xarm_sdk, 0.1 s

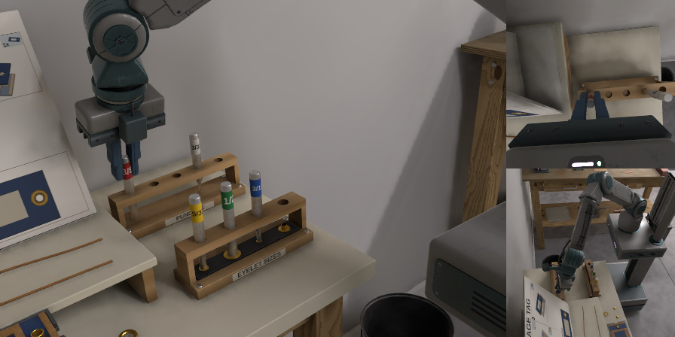R 536 449 105, 28 1 -96, 6 -100 0, 14. Camera -175 662 448, 76 -47 -45, -55 -83 -6
arm.set_servo_cartesian([536.1, 449.4, 104.9, 179.8, -16.0, 3.7])
arm.set_gripper_position(107)

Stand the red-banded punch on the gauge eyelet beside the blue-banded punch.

arm.set_servo_cartesian([536.2, 449.7, 120.6, 179.9, -16.1, 3.7])
arm.set_gripper_position(0)
